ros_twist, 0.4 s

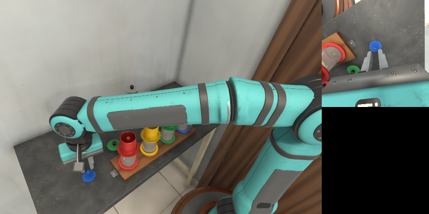R 405 482 62, 0 0 -100, 0 100 0, 17. Camera 32 492 613, 62 -46 -63, -51 -85 12

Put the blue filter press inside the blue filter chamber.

twist: {linear: {x: 0.000, y: 0.000, z: -0.052}, angular: {x: 0.00, y: 0.00, z: 0.00}}
gripper: {position: 0.028}
